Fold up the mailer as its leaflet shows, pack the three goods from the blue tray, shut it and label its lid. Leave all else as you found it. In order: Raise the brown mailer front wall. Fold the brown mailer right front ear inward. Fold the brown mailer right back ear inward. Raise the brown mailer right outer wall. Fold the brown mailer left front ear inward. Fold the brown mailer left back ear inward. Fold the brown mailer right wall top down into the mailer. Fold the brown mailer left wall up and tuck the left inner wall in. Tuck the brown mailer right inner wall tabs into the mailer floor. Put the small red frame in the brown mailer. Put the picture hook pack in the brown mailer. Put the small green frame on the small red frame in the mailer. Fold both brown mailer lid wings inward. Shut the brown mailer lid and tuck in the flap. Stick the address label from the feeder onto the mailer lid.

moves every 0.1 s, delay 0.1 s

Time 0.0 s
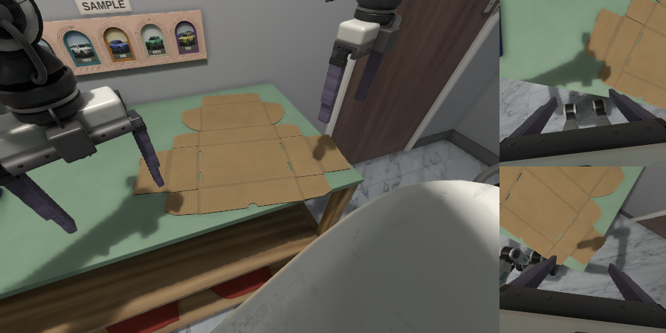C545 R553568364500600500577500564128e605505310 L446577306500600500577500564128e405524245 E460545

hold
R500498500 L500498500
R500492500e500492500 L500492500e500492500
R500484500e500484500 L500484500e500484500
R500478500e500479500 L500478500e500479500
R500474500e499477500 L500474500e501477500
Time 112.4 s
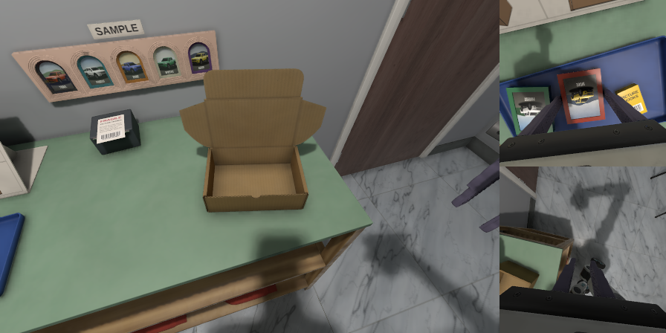C550 R590582295502600500538499407036e637535242 L318629282500600500597500523102e363537227 E498550

L500500500500500500495
hold
L500500500500500500495
hold
L500500500500500500495
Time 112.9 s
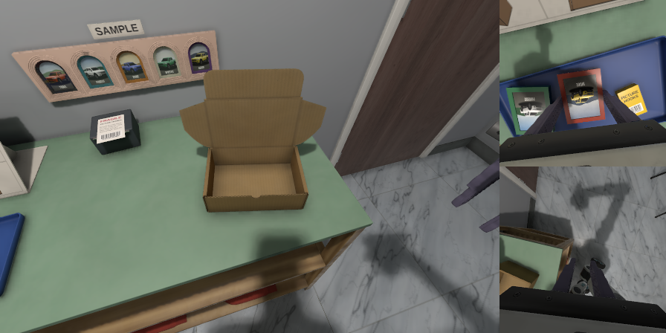C550 R590582295502600500538499407036e637535242 L318629282500600500597500523094e363537227 E498550

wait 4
L500484500
L500467500
L502456501
L505455502
L515463506
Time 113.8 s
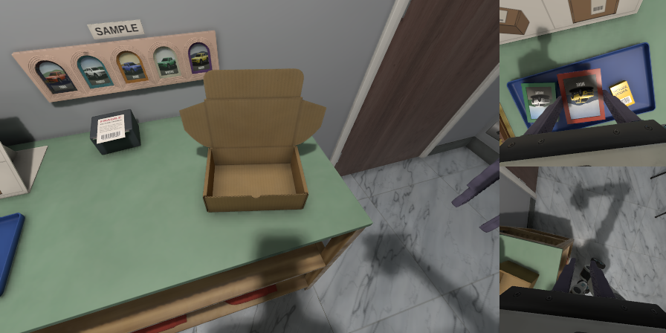C550 R590582295502600500538499407036e637535242 L319614282500600500597500523094e363535223 E498550

L526474510500501500500
L537486514
L545494516500502499500
L549499518500502499500
L550500519500502499500
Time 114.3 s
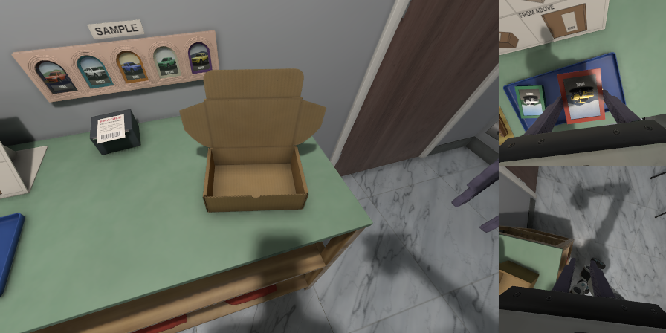C550 R590582295502600500538499407036e637535242 L337604289499600500598501521094e363533218 E498550

L551499519
L550499519500502499500
L550500518
L550499518500502499500
L550499519
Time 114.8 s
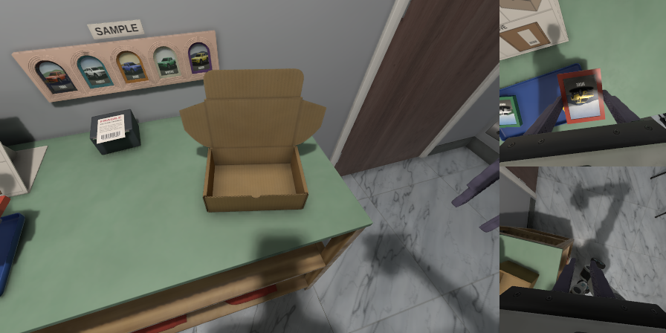C550 R590582295502600500538499407036e637535242 L364604299499600500598501518094e363534223 E498550

L550499519500502499500
L550499518500502499500
L549499518e503504531
L549499518500502499500e505502532
L550498519
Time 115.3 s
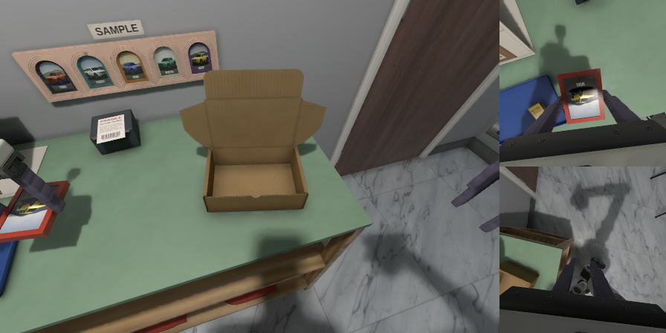C550 R590582295502600500538499407036e637535242 L391604309500600500599500515094e364537237 E498550

L550499519500502500500
L550499519
L549499518500502499500
L549499518
L550499519501502499500e523501539
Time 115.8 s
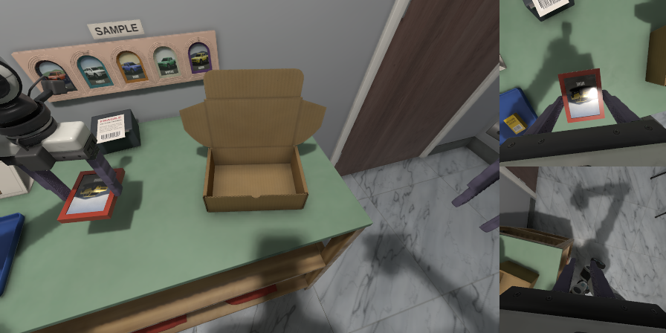C550 R590582295502600500538499407036e637535242 L418603319500600499599500512094e371540259 E498550

L550499519501502500500
L549499518
L549499518500502500500
L550499517
L551500516501501499500
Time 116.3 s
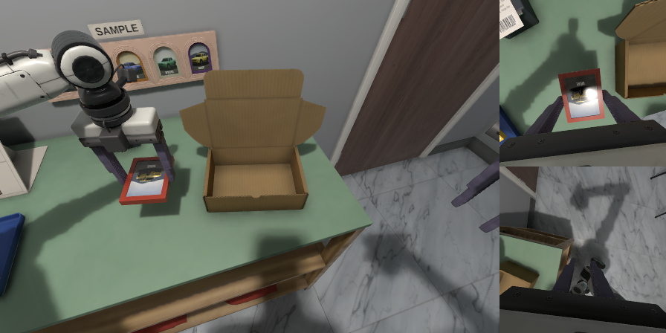C550 R590582295502600500538499407036e637535242 L445603329499600499600501509094e386541280 E498550

L551500514501501499500e537499527
L551501512501502499500e539497525
L551501511
L551502511
L552501510
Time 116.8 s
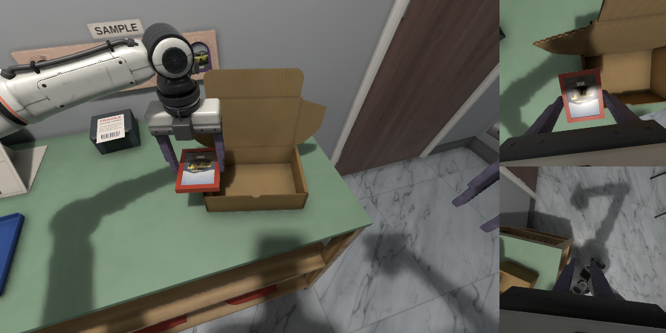C550 R590581295502600500538499407036e637535242 L473603336500600500600500507094e408541295 E498550

L552502510500501500500
L552502510
L551502510501501499500
L549502510e548496503
L544501509501501500500e546493499
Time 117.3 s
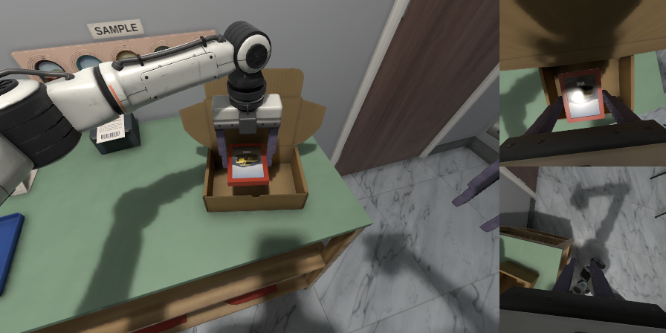C550 R590581295502600500538499407036e637535242 L501604342500600499600500505094e435542302 E498550

L529501506501501500500
L513500503
L503500502
hold
L500500500
